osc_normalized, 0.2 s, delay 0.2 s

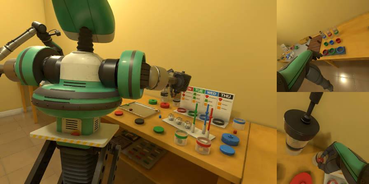R 677 -435 88, 0 1 -100, 72 -70 -1, 7, tips 15 30 124, 16 61 125, 7 45 63, -11 43 56, -22 42 51. L 378 382 340, 0 0 -100, -100 0 0, 96, tips 15 12 123, 21 -106 124, 4 -106 125, -13 -107 122, -28 -104 102. Base. Camera -507 -305 408, 96 14 -25, 15 -99 5

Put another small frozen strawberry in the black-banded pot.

[0.001, -0.013, 0.001, 0.000, 0.000, -0.009, 1.00, 0.000, 0.000, 0.000, 0.000, 0.000, 0.000, 0.000, 0.000, 0.000, 0.000, 0.000, 0.000, 0.000, 0.000, 0.000, 0.000, 0.000, 0.000, 0.000, 0.000, 0.000, -1.00, 0.000, 0.000, 0.000, 0.000, 0.000, 0.000, 0.000, 0.000, 0.000, 0.000, 0.000, 0.000, 0.000, 0.000, 0.000, 0.000, 0.000, 0.000]
